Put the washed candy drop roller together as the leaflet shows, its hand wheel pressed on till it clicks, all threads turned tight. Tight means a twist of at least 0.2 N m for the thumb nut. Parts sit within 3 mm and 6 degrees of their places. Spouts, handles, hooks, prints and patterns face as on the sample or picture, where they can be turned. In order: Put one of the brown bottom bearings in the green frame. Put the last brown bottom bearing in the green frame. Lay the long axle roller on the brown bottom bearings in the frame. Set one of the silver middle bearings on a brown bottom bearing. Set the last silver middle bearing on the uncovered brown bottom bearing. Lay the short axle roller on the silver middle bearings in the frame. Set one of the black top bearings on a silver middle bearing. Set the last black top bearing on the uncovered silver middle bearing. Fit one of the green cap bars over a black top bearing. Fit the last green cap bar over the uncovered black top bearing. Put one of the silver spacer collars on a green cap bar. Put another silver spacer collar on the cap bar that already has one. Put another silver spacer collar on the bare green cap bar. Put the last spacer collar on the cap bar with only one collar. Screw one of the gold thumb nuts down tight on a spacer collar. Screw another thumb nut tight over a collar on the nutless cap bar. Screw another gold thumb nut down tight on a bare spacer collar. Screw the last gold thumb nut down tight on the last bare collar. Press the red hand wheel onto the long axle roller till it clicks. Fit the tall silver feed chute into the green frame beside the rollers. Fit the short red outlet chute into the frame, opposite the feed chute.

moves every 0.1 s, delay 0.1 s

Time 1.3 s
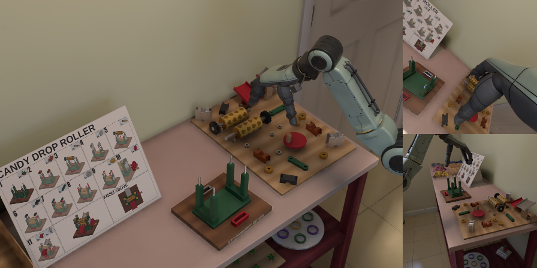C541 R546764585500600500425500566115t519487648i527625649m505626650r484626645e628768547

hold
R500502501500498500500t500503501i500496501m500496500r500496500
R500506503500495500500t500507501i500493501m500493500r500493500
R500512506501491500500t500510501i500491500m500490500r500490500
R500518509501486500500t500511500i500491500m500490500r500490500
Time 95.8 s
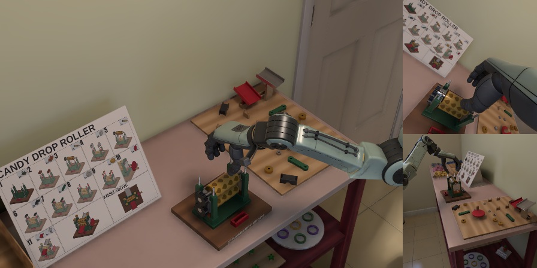C541 R512786554484598513432480571051t519521649i527591650m505591650r484592646e623770539

hold
hold
hold
R506498504500504500500t501503500i500496500m500497500r500496500
R514496509499508499500t501505500i500495500m500495500r500495500
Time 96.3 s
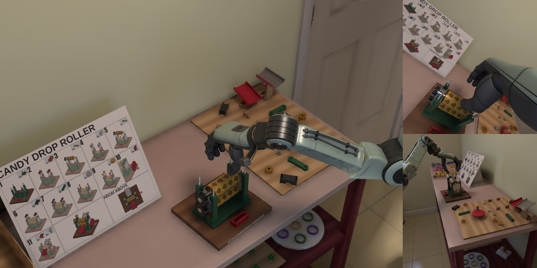C541 R512786555484598513433480571050t519521649i527591650m505591650r484591646e623770539

R525495515498513498500i500494500r500494500
R534496521497519497500t500504500i500494500m500495500r500494500
R538504524496522497500t500504500i500496500m500496500r500496500
R540514524496522497500
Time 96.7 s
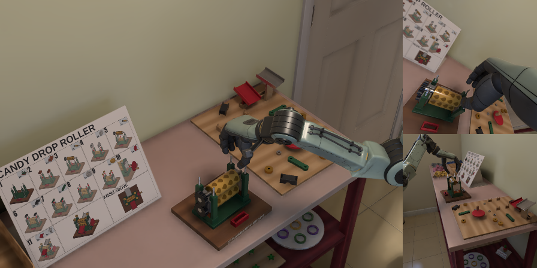C541 R524784562490599512451484586038t520526649i527583650m505584650r484584646e626771541

R538523523496521497500i500498500m500499500
R535530522497520497500t500510498i500493498m500497499
R533535520497519497500t500502500i500501500m500499500
R531538519497517498500i500502500
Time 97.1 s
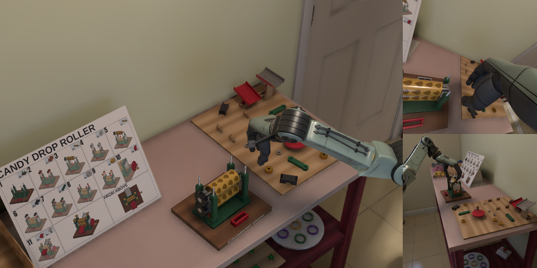C541 R541795572496600508480491598027t520533648i527578649m505581649r484583646e633775543

R530538518497517499500i500504501m500501501
R530537519497517499500
R529534518497516499500
R527531516497515499500
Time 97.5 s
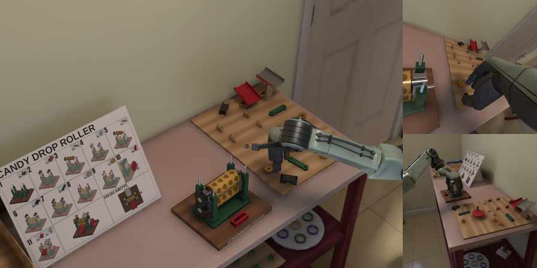C541 R554812580499600504506497600032t520531649i527582650m505582650r484583646e642777546

R520522513498511500500
R513514508499507500500
R506506503
hold
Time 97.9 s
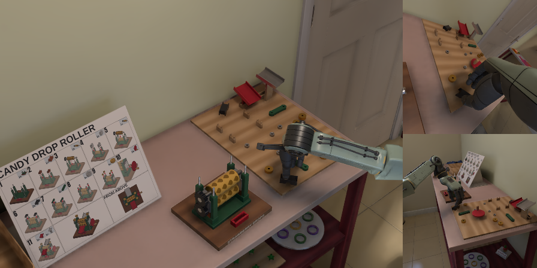C541 R562821585499600500521500598032t520531649i527582650m505582650r484583646e645778547

R500500500
hold
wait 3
R500505499499501500500
R500510499
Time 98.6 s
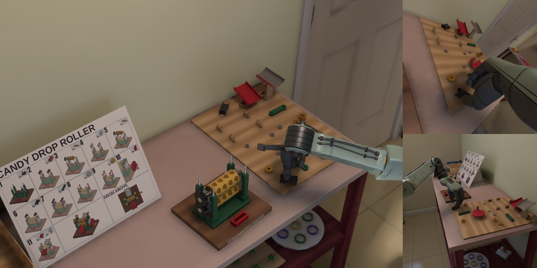C541 R562821585500600501521499598032t520531649i527582650m505582650r484583646e645778547

R500513500
R500513500
R501512499499500499500
R500509499t500502500i500498500m500498500r500498500
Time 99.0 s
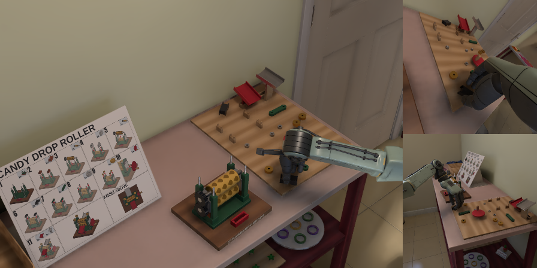C541 R562827585500600500522500598032t520531649i527582650m505582650r484583646e645778547

R500505500500500500500t500505500i500495500m500495500r500494500
Ri500495500m500495500
Rt500504500i500494500m500494500r500494500
R500500500t500504500i500495500
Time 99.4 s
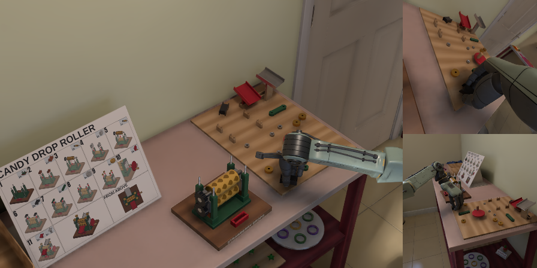C541 R562829585501600499521500598023t520535649i527577650m505577650r484577646e645778547

Rt500499500i500499500m500499500r500497500
Rt500510497i500495498m500498498r500496500
Rt502520493i500490496m500495497
R500499500t502526491i500486495m500493497
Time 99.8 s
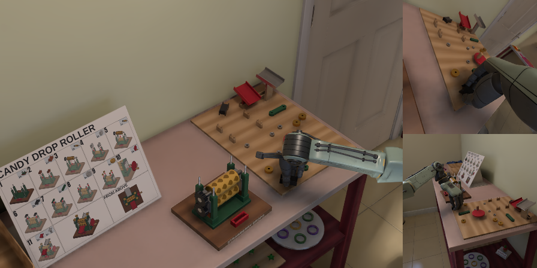C541 R562829585501600499521501598019t520536648i527575650m505575650r484573646e645778547

R500494500r500495498
R500488500500499500500t502524492i499484495m501492498r501494498
R497482498500496500500
R492478495500491500500t501525491
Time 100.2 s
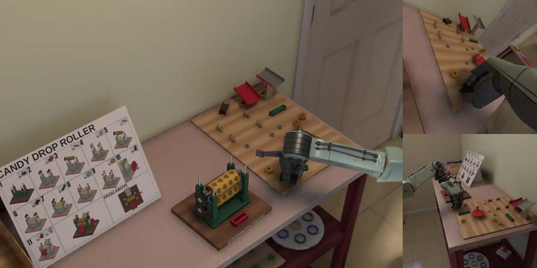C541 R562826585501600499520501598017t521538648i527575650m505574650r484571645e645778547

R487476492500485500500t500525491i500485495m500494497r500497499
R483475489500480500500t500523492i500486495
R481473488500477501500
R482472488500477501500t499522493m500495498
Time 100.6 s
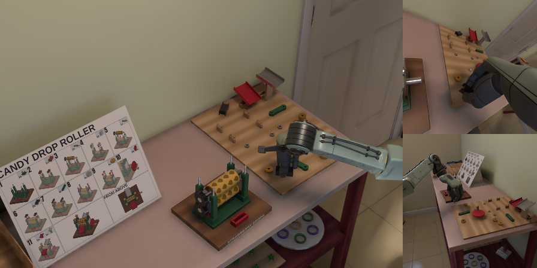C541 R556815580501600500495500600017t521538648i527575650m505574649r484570645e645778546

R482471488500477500500
R481469488500477500500
R481469488500478501500
R481470488500478501500
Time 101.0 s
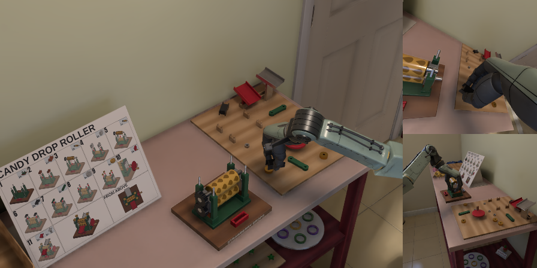C541 R548801575500600500460500592018t521537648i527575650m505574649r484571645e642777546

R482472488500477500500i500487496
R482474488500477500500
R481477488499478501500
R481481488499478501500t499521493i499488496
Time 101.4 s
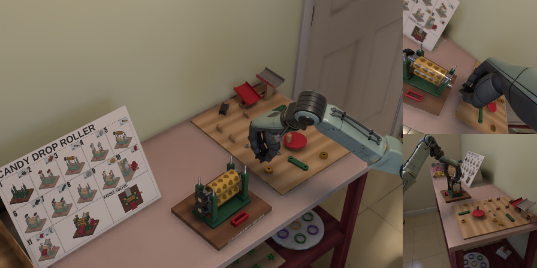C541 R539789569500600500430500572018t521537648i527575650m505574649r484571645e636776547

R482486488500477501500m500496498
R482491488500477500500t499520493
R481496488499478500500
R482499488499478501500t499522493i500487496
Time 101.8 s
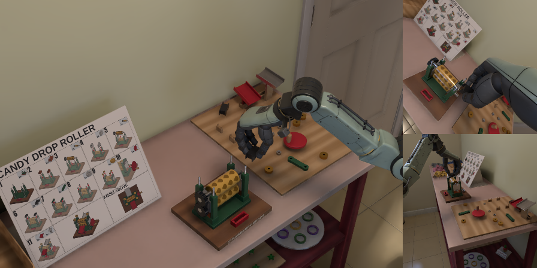C541 R531784564500600500410500543018t521537648i527575650m505574649r484571645e631773549

R482502488500478501500
R482503488500477501500t499523492i500486495m501494498r501496499
R482503489499477501500
R482502489499478500500
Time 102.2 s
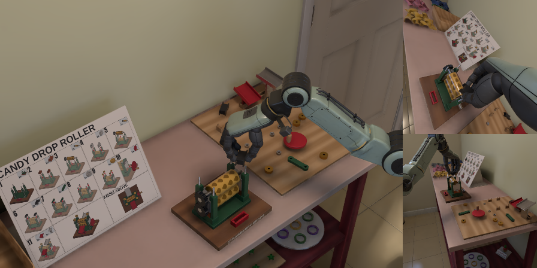C541 R522784558499600500400499509018t520538648i527575650m505574649r484571646e626771551

R481502488499478500500m500495498
R481501488499478500500
R482500488499478501500
R482500488500477501500
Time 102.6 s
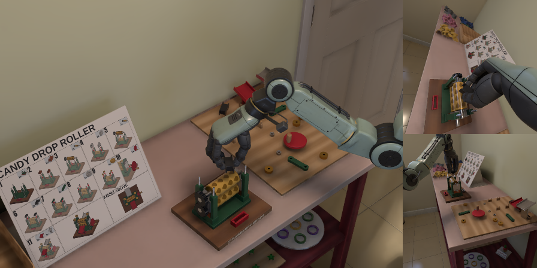C541 R514785553499600499403499474018t520538648i527575650m505574649r484571646e617766554

R482500488500477500500
R482499488499478500500
R482501488499479500500
R484504490499481501500
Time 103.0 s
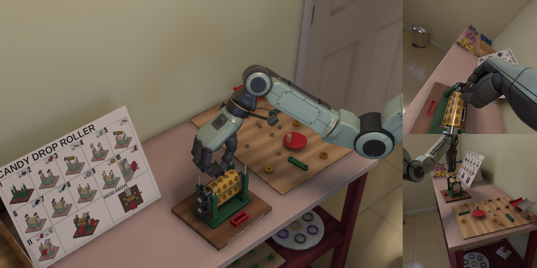C541 R506785547499600499418499442018t520538648i527575650m505574649r484571646e605759556

R490512493499487501500
R495519496500493500500
R498520498500497500500
R499516499
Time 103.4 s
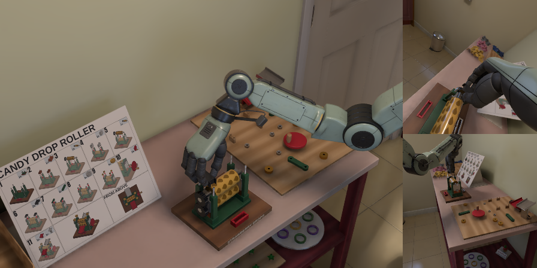C541 R501791544500600499430499429018t520538648i527575650m505574649r484571646e601755556

R501510500
hold
hold
hold
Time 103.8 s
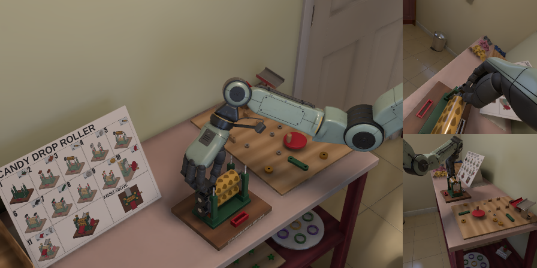C541 R501795544499600498430498429018t520538648i527575650m505574649r484571646e602756556

hold
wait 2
R501500500502500501500
R501501499503499503500
R502501498505498505500
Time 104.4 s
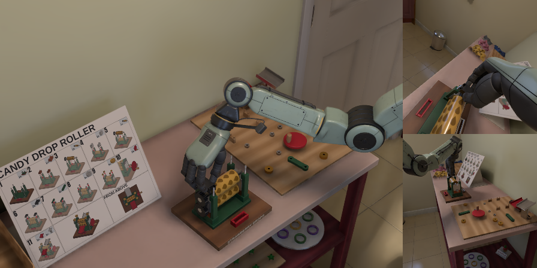C541 R501795544497600500430498428018t520538648i527575650m505574649r484571646e603757556

R503502498507498506500
R503504498506499505500
R502506499504499503500t498523492r500495498
R501506500
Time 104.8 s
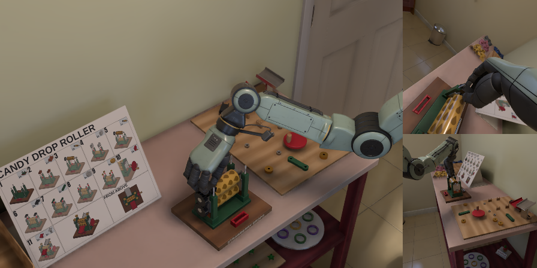C541 R502797544489599509432499426018t520538648i527575650m505574649r483571646e608761553

R500506500
R500504500
hold
hold
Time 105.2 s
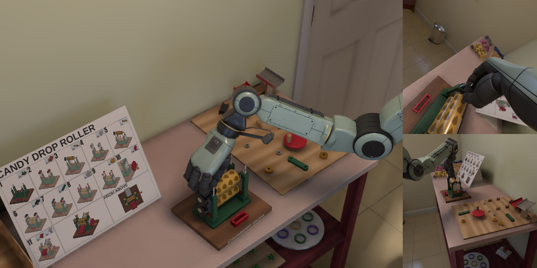C541 R502798544490599509432500427018t520538648i527575650m505574649r483571646e608761553

hold
R500502500t499512496i500493498m500498499r501498499
Rt500501500i500500501m500499500r500499500
Rt500499500i500501500m500501500r500501500
hold
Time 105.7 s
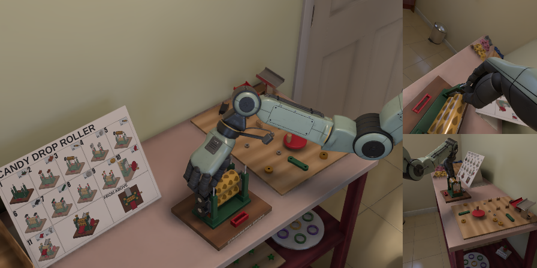C541 R502798544490599509432500426020t520537648i527577651m505575650r483572646e608761553

Rt500499500i500500499m500501500r500501500
Rt500498500i500501500m500501500r500501500
Rt500497500i500502500m500503500r500503500
Rt500496500
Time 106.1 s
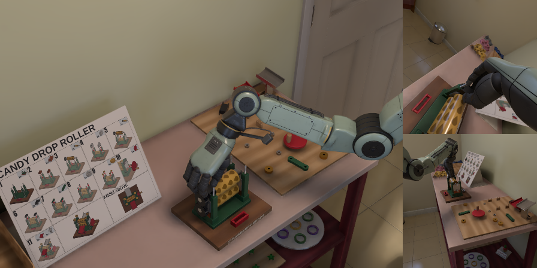C541 R502798544490599509432500426022t520536648i527578650m505577650r483574646e608761553

Rm500501500r500501500
Rt500496501i500499500
R501498501t500496501i500499500
R501490501t500496501
R500479503500501501500i500502500m500502500r500503500
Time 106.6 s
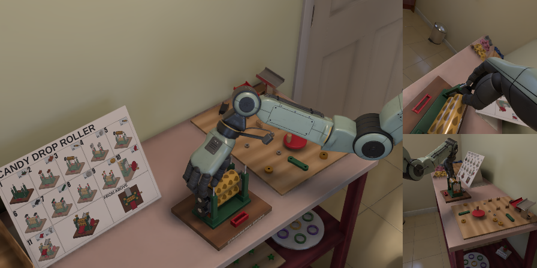C541 R502797544490599509432500426027t520532648i527578650m505578650r483575646e608761553

R501468508501502501500r500506499
R503471520501505502500i500502500m500502500r501507499
R505485537501510503500
R506499549502513504500i500501500
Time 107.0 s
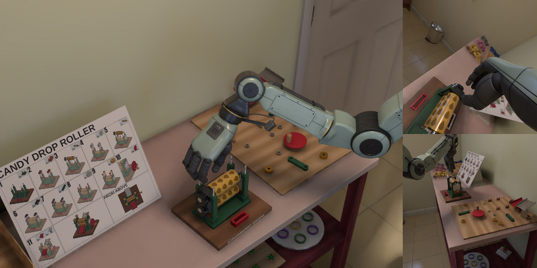C541 R503786550487599511428498431030t520531648i527580650m505581650r484581645e608761556

R506506552503513504500
R506511549503512504500
R506517547504512503500
R506519546504512503500
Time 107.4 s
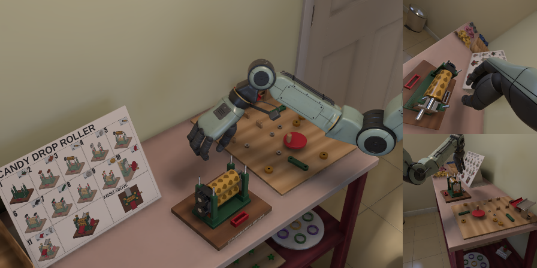C541 R505789573484597517416496446031t520531648i527581650m505581650r484582645e615765561

R506520547504512504500
R505518547504513504500
R505517548504513503500
R506516548505512503500
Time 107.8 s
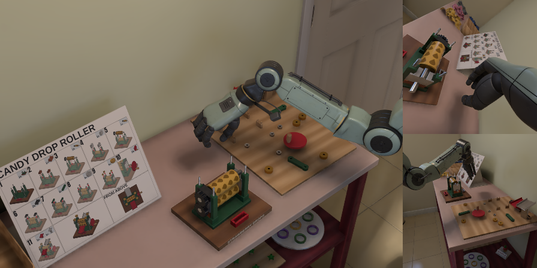C541 R508798597484595526406493465031t520531648i527581650m505581650r484582645e621767565

R506516548505512503500
R505515547505513503500
R505515547505513502500
R505515548505512502500
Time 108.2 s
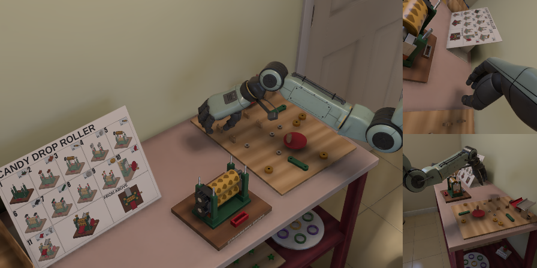C541 R510805617486593535402492481031t520531648i527581650m505581650r484582645e623767569

R504515548505512502500
R504515548506513502500
R505515548506513502500
R504515547506512502500
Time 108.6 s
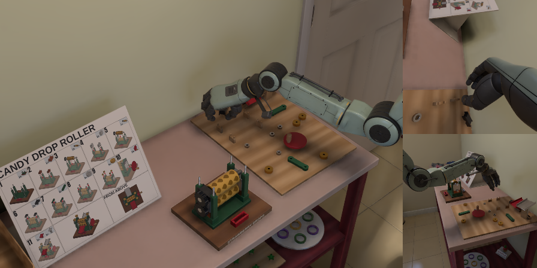C541 R513811639491590543401490500031t520531648i527581650m505581650r484582645e621764574

R504516547506512501500
R504516546505512501500
R504515544505511501500
R502512536505509501500
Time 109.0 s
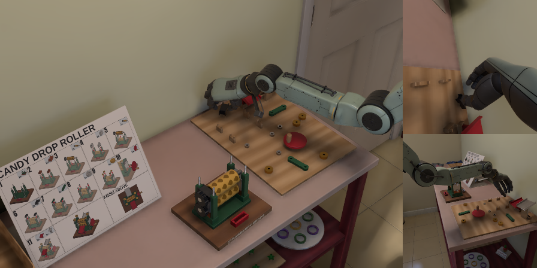C541 R515818660498586551402488518031t520531649i527581650m505581650r484582645e615758582

R501508525503507501500
R501504513502504500500
R500501504
hold
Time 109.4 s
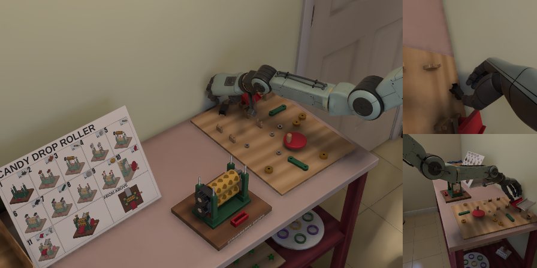C541 R516822670503584554404486526031t520531649i527581650m505581650r484582645e612754586

hold
hold
hold
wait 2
R500505500
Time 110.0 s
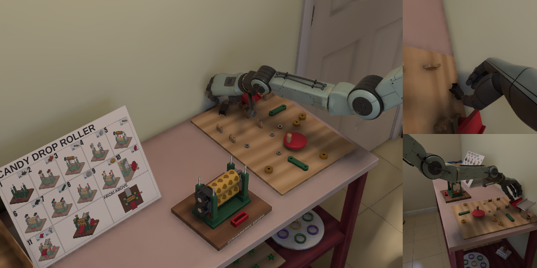C541 R516821670502584554404486525031t520531649i527581650m505581650r484582645e612754586

R500510499500501500500
R500513499
R500513500500501500500
R501512500
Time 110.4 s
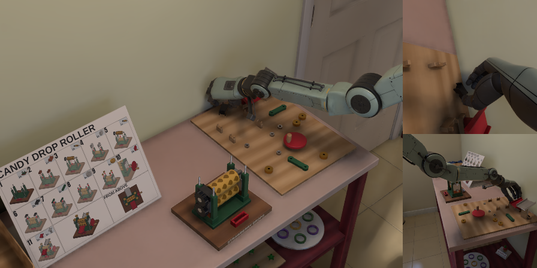C541 R516827670503584554405486527031t520531649i527581650m505581650r484582645e610752587

R500510500
R500506500
hold
hold
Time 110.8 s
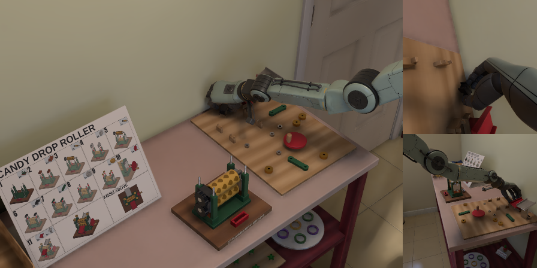C541 R516829670503584554405486527030t519531648i527581650m505581650r484582645e608750588

Rt501501500i500498500m500498500r500499500
Rt501504500i500495500m500495500r500496500
Ri500495500m500495500
Rt501504500i500495500m500495500r500496500
Rt501504500r500496500
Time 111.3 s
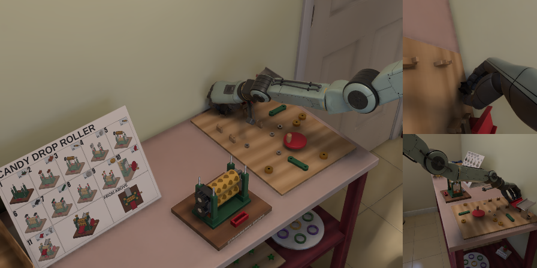C541 R516829670503584554405486527022t518534648i527576650m505575650r484578645e608750588

Rt501504500i500498500r500496500
Rt501501500r500496500
Rt502504499i500496499m500498499r500494500
Rt502508498i500494498m500497499
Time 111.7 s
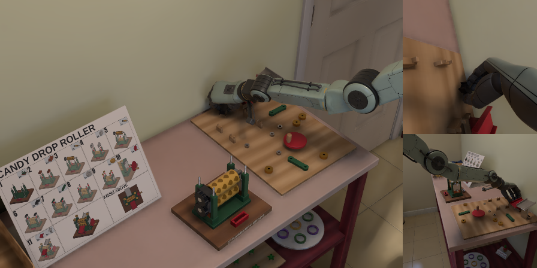C541 R516829670503584554405486527020t518535649i527575650m505574650r484573645e608750588

Rt502509498
R501501499t502510498i500494498m500497499r500498500
R503501495r500498500
R505500491t502508498
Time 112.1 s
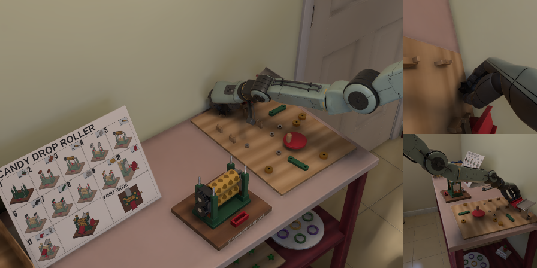C541 R516829669503584554405486527018t518536648i527574650m505573650r484569645e610752587

R507500488t502509498
R507500486
R507500486
R507501487
